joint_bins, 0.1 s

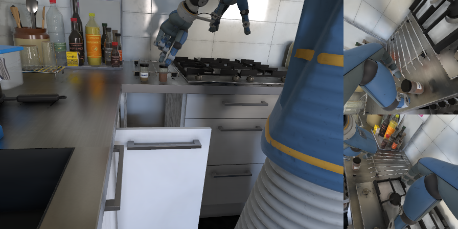R joints 169 66 21 135 79 58 -117, 528 -378 632, 0 0 -100, 100 0 0, 154, tips 26 -17 196, 37 167 198, 7 168 200, -22 168 194. L joints 123 -9 44 92 -108 -42 74, 712 -112 482, 21 30 -93, -83 56 0, 39, tips 27 -30 198, 27 -120 200, 10 -70 119, -18 -64 107. Torso joints 350. Camera 36 777 652, 53 -76 -37, -81 -59 6

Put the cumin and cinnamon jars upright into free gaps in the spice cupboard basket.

128 128 128 128 128 128 128 255 128 128 128 128 128 128 128 128 128 128 128 128 127 127 127 128 126 128 130 65 128 128 128 128 128 128 128 128 128 128 128 128 128
